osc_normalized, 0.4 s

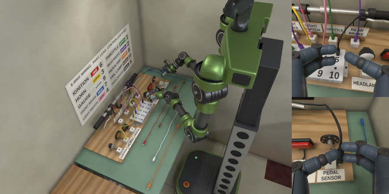R 574 -386 113, 76 -9 -64, -1 -99 12, 3, tips 0 -10 128, 12 10 130, -12 11 131. L 557 -98 119, 90 9 -43, 7 -100 -6, 13, tips 0 15 130, 12 -14 131, -12 -14 131. Base. Camera -37 996 1390, 34 -61 -72, -90 -43 -7

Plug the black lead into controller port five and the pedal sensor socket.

[-0.014, 0.068, -0.066, 0.025, -0.459, 0.055, 1.00, 0.000, 0.010, -0.009, 0.000, -0.007, -0.011, 0.000, -0.013, -0.012, 0.000, 0.000, 0.000, 0.000, 0.000, 0.000, 0.79, 0.000, 0.000, 0.000, 0.000, 0.000, 0.000, 0.000, 0.000, 0.000, 0.000, 0.000, 0.000]
